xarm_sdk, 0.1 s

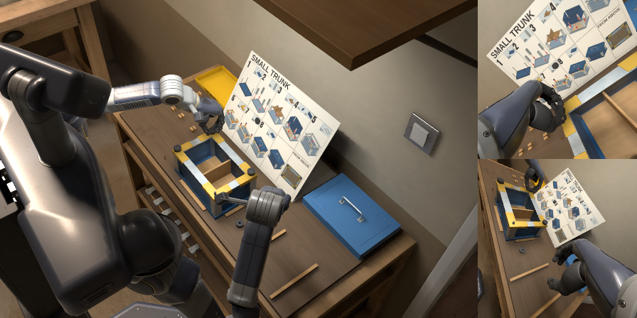R 412 -148 218, 0 0 -100, 77 63 0, 34, tips 15 22 124, 23 71 126, 7 72 125, -10 40 66, -21 39 59. L 518 257 138, -1 0 -100, -100 6 1, 14, tips 18 -32 124, 24 -62 126, 5 -62 125, -10 -40 62, -21 -40 56. Base. Camera -33 -646 1222, 38 53 -76, 81 -59 0
right.set_servo_cartesian([412.3, -147.9, 217.9, 179.8, -0.1, 129.4])
right.set_gripper_position(300)
right.move_thumb(14.9, 22.4, 124.1)
right.move_index(23.5, 70.8, 125.7)
right.move_middle(6.8, 71.6, 125.4)
right.move_ring(-9.9, 40.2, 65.8)
right.move_little(-21.1, 39.3, 59.3)
left.set_servo_cartesian([517.9, 257.3, 138.1, 179.4, -0.2, -93.2])
left.set_gripper_position(127)
left.move_thumb(17.5, -32.3, 123.9)
left.move_index(24.2, -61.7, 125.6)
left.move_middle(4.6, -61.6, 124.9)
left.move_ring(-9.5, -40.3, 62.1)
left.move_little(-20.8, -39.6, 56.2)
base.move(0.0, 0.0, 0.0)

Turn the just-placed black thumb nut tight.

right.set_servo_cartesian([412.2, -147.8, 217.9, 179.8, 0.0, 129.4])
right.set_gripper_position(303)
right.move_thumb(15.0, 22.0, 124.9)
right.move_ring(-10.0, 40.2, 65.3)
right.move_little(-21.7, 39.3, 58.6)
left.set_servo_cartesian([517.1, 260.1, 138.5, 179.4, -0.2, -106.2])
left.set_gripper_position(3)
left.move_thumb(19.5, -65.9, 107.7)
left.move_index(20.5, -41.0, 117.7)
left.move_middle(5.6, -44.6, 116.9)
left.move_ring(-9.5, -40.3, 59.1)
left.move_little(-20.9, -39.4, 54.7)
base.move(-0.2, 0.2, 0.0)
